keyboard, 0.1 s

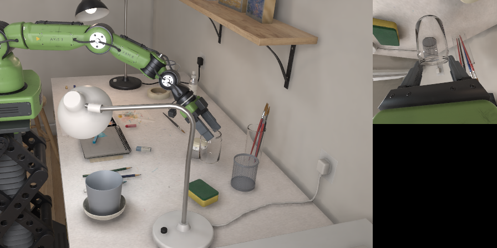R 124 608 1214, 68 68 -27, 37 0 93, 66. Camera 764, 3 43 90, 100 -6 0

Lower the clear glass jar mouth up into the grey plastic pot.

> x6
